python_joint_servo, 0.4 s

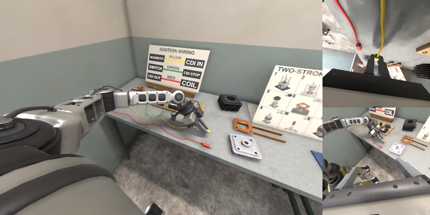R joints 9 65 44 138 -55 94 -3, 265 -235 311, 34 69 -64, 88 -48 -5, 110. L joints 60 43 -73 93 100 -49 134, 489 62 43, 13 -72 -68, 99 16 2, 12. Torso joints 383. Base. Head 35 40. Camera 110 48 446, 63 44 -64, 57 -82 0
right.servo_j([0.165, 1.136, 0.769, 2.403, -0.955, 1.642, -0.044])
right.gripper.move(0.110)
left.servo_j([1.052, 0.750, -1.276, 1.623, 1.742, -0.855, 2.334])
left.gripper.move(0.012)
torso.move(0.383)
base.move(0.000, 0.000, 0.000)
head.move(0.606, 0.700)

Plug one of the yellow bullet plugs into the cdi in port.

right.servo_j([0.162, 1.132, 0.769, 2.405, -0.958, 1.643, -0.045])
left.servo_j([1.161, 0.981, -1.249, 1.892, 1.571, -0.840, 2.240])
left.gripper.move(0.000)
torso.move(0.384)
